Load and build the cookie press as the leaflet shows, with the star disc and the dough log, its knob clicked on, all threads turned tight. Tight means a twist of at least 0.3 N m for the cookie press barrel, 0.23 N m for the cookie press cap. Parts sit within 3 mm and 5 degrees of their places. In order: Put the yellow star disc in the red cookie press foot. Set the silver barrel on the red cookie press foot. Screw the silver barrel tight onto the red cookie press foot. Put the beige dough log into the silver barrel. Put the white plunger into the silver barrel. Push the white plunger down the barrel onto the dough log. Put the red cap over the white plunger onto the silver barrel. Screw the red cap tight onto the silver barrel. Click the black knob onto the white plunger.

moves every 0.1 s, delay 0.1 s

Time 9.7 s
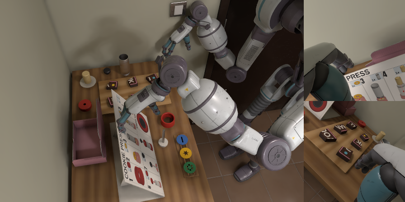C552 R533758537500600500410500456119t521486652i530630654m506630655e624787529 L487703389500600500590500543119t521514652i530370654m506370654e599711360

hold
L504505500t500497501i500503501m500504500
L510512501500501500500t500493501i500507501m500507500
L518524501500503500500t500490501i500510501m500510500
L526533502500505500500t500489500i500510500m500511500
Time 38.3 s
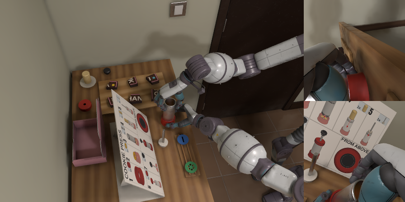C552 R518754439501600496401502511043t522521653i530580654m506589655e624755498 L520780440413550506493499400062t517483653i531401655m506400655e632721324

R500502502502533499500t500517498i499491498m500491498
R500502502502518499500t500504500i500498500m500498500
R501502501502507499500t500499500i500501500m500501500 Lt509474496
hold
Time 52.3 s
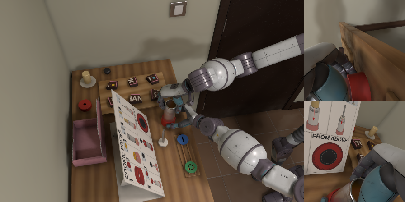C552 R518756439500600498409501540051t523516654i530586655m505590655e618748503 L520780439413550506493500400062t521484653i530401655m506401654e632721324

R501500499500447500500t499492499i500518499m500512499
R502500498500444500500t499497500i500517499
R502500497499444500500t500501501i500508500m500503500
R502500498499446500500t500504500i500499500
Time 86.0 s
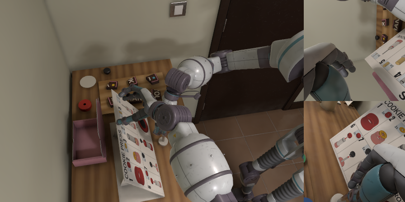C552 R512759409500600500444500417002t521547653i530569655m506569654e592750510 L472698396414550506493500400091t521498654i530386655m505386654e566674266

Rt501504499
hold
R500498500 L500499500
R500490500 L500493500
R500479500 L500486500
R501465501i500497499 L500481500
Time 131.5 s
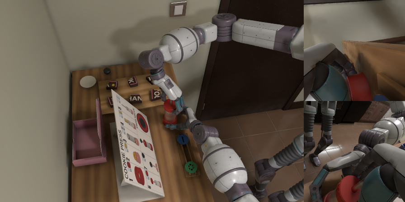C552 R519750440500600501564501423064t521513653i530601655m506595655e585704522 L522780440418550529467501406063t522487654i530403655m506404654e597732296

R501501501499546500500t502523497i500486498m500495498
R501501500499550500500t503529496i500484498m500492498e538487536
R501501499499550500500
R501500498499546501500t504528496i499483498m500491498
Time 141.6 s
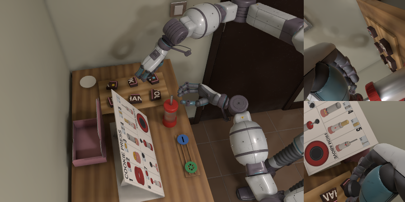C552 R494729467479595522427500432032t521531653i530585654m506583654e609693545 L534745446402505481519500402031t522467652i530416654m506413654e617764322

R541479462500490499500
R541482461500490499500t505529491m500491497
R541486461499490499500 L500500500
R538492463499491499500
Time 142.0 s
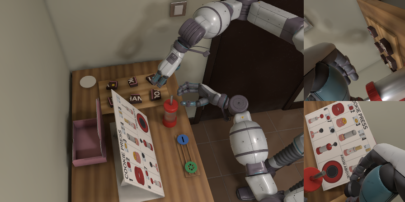C552 R511721451476595519437500422032t521531653i530585655m506583654e611690547 L534745446402505481519500402040t522472653i530412654m506412654e617764323

R527504474499493499500
R514514486
R504514495500498499500
R500506499500499499500
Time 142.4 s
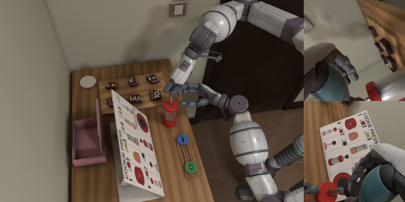C552 R521723442475595517443500418032t522531653i530585655m506583654e611691546 L534745445402505481519500402040t522472653i530412654m506412654e617764323

hold
hold
hold
hold
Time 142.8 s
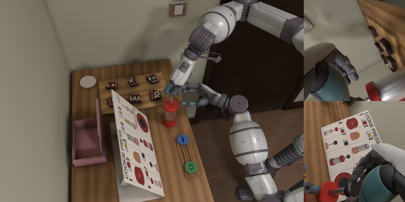C552 R521724442476596517444500417032t522531653i530585655m506583654e611692546 L534745445402505481519500402040t522472653i530412654m506412654e617764323

R501500500
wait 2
R500501499t503529491i499480494 L499499499
R498504498498500498500t504541485i499472490m500487495 L496497495
R496508496497500497500t505544483i499469489m500486495 L490495490
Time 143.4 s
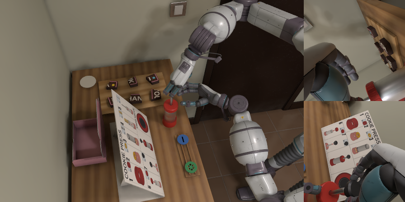C552 R521724442476596517444500417032t522531653i530585655m506583654e611692546 L534745445402505481519500402040t522472653i530412654m506412654e617764322

R496509497t506546481i499468488m501484494e498501498 L482495488e491490488
R498508498499500499500 L476497488t500498500i500501500m500502500e489488489
R499506500i499468488 L476499491t500494500i500505500m500505500
R500507500 L481501495m500505500
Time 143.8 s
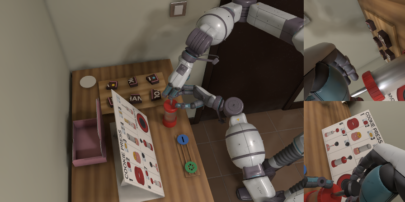C552 R520727441479597514444500417031t521532653i530585654m506582654e610692546 L526743441402505481519500402038t522471653i530413654m506413654e614760319

L489501499t500495500i500505500m500505500
Lt500501500i499500500m500501500
L500500500t500490498i500507499m500503499
Lt499500500i500501500m500501500
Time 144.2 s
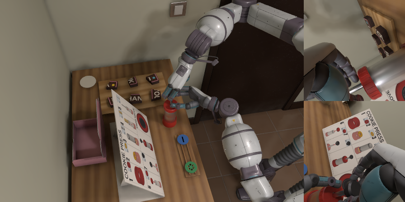C552 R520729441479597514444500417031t521532653i531585654m506582654e610693546 L522743440402505481519500402027t522466653i529418654m506418654e612759318

Lt500497500i500502500
R500503500 L500501500t501487497i500509498m500506499
R500506500 L500503500t500500501i500501500m500502500
R500506500 Lt500499501i500503501m500504501
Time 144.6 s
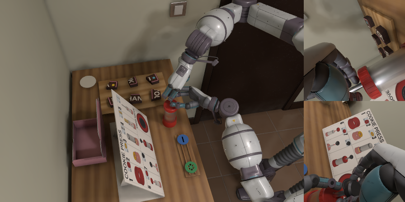C552 R520729441479597514444500417031t521532653i531585654m506582654e610693546 L522743440402505481519500402013t522457652i530425653m506422654e612759318

Lt500507502i500501502m500503501
Li500504500m500505500
Li500506500m500506500
Li500506500m500506500
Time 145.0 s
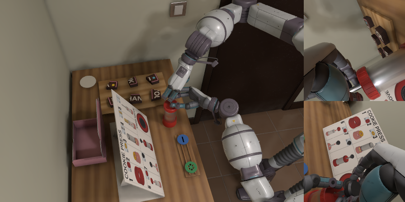C552 R520730441479597514444500417031t521532653i531585654m506582654e611693546 L522744440402505481519500402016t522463654i530426655m506426655e613759318

Lt500494499i500503499m500501499
Lt502476493i500513494m500506496
Lt504461484i499523488m501511493
Lt505459479i499528486m501514493
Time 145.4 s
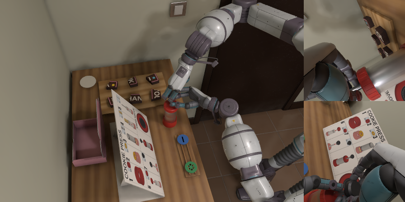C552 R520731441479597514444499417031t521532653i531585654m506582654e611693546 L522744440402505481519500402006t522456652i530430654m506429654e612759318

Lt505461480
Lt506461480i502529486m501514493
hold
R500500500
hold
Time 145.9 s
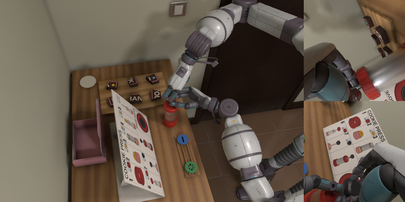C552 R520731441479597514444500417031t521532653i531585654m506582654e611693546 L522744440402505481519500402005t522455652i529430654m506429653e613759318

hold
R500502500
R500504500 L501499500
R500506500 L501498500
R500508500 L500497500
hold
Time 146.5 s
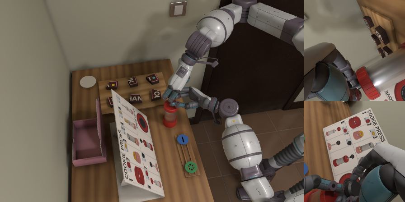C552 R520731440479597514444499417031t521531653i531585654m506582654e611693546 L522744440402505481519500402005t522455652i529430654m506429653e612759318

hold
R499511501 L500494501
R499513501 L500491501
R500516501 L500488501
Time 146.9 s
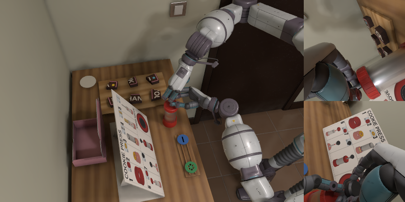C552 R520731440478597513444499417031t520532653i531585654m506582654e611693546 L522743439402506481519499402005t523454652i529430654m507429653e612759318

R500518501 L501486501
R500518501 L501486501
hold
hold
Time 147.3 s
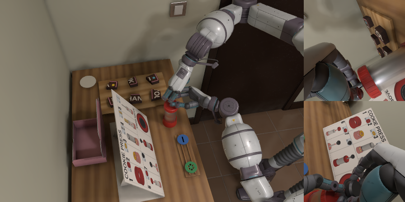C552 R520732440478597513444499417031t519531653i531584654m506583654e611694546 L522743439402506481519499402004t527454651i529429654m507429653e612758318

R500515502
R500514502 L501488501
R500509502 L501491501
R500503502 L501495501
R500498502 L501499501
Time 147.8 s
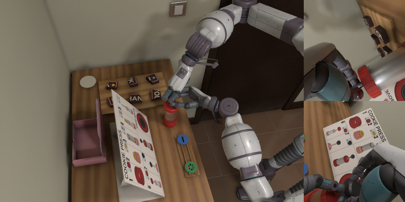C552 R520732440478597514444499417031t519531653i531584654m506582654e611694546 L522743439402506481519499402004t527454651i529429654m507429653e612758318

R500495502 L501502501
R500495501 L501504500
L501504500
Lt503461480i501529486
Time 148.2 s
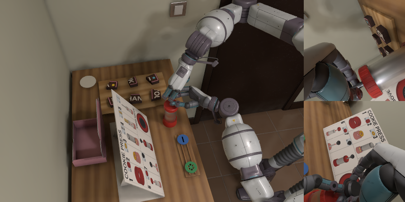C552 R520730441479597514444500417031t521531653i531584654m506582654e611693546 L522742440402505481519500402004t525454651i528429654m506429653e612759318

Rt505546481i498469489
hold
hold
R499499500
R499500500 Lt502470487i501522490m500511495
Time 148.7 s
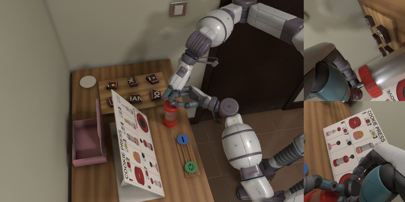C552 R520730440479597514444500417032t520531653i530585654m506583654e611693546 L522742440402505481519500402004t525454651i528429654m506429653e612759318

R500501500 Lt501489497i501508498m500504499
R500502500t504536488i500476493m500487496 L501504500t500501500i501500500m501500500
Rt501512497i500491498m500496498 Li500499500m501499500
Rt500499500i499500500m501500500 Lt500500499m500499499
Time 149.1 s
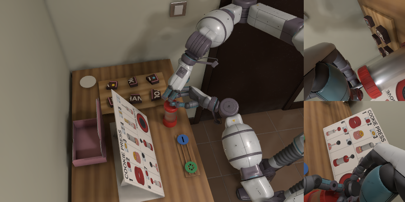C552 R520731440479597514444500417032t520531653i531585655m505583655e611694546 L522743440402505481519500402008t525456652i528428655m507428654e613759318

Ri499501500m501501500 Lt500500499i500499499
Rt500500499m500501500 Lt500502499i500498499m500498499
Rt500501500i500501500m500501500 L500500499t499507500i501493500m500493500
Rt500499500i500503500m500503500 L500499500t498511501i501489500m500488500
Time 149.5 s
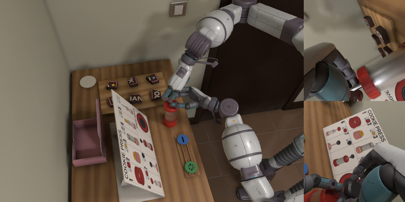C552 R520731440479597514444499417037t520528653i530587655m506584655e611694546 L522743440402505481519500402012t525458651i528426654m507425653e613759318

Rt500494500i500507499m500507499 L500498500t497512502i502488501m499488501
R500499500t501492500i500509499m500509499 L502497500t498509502
R500491500t501495500i500505500m500506500 L510497501e500500499
R500481500t501499500i500501500 L522497503t499502500i500498500e504503500
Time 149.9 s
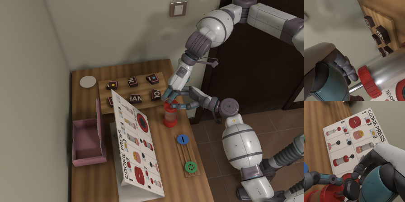C552 R520731441479597514444500417051t521522653i530595654m506592654e611694546 L523743440402505481519500402037t522471653i530413655m506413654e613759318

R501468500i500498500 L536496503i500499500m500499500
R501460500i500498500 L544496497
R501464500 L535495477
R500473500 L519497457e515499458
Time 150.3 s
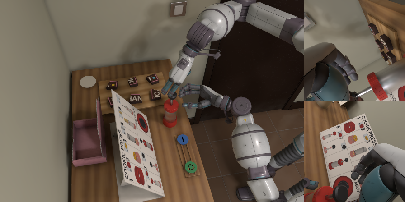C552 R520717441479597514444499417050t521522653i530593654m506594654e609691545 L537741440402505482518500402039t521472653i530412655m506412654e617762317

R499486499 L505497445e513491446
R498496499 L499498445e513489446
L497499455e512490456
L497499468
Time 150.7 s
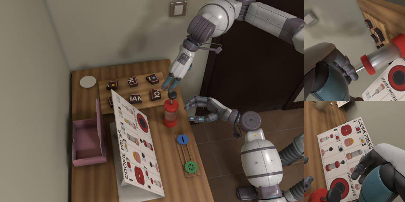C552 R520712440479597514444499417050t521522653i530593654m506593654e607690544 L540740417402505482518500402040t521472653i530412655m506412654e624759294

L498498484
L500500494
L500500500
hold
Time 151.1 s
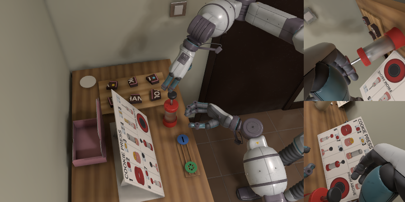C552 R520712441479597514444499417050t521522653i530593654m506593654e607690544 L540740413402505481519500402040t521472653i530412655m506412654e626758290

hold
hold
hold
hold
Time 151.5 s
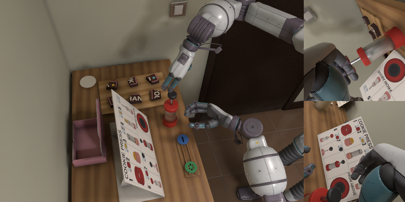C552 R520712441479597514444499417050t521522653i530593654m506593654e607690544 L540740413402505481519500402040t521472653i530412655m506412654e626758290

hold
hold
hold
hold
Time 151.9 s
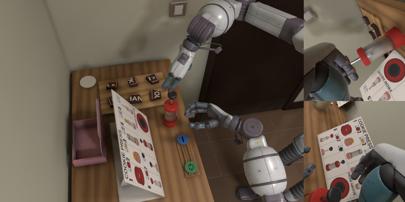C552 R520712441479597514444499417050t521522653i530593654m506593654e607690544 L540740413402505481519500402040t521472653i530412655m506412654e626758290

done
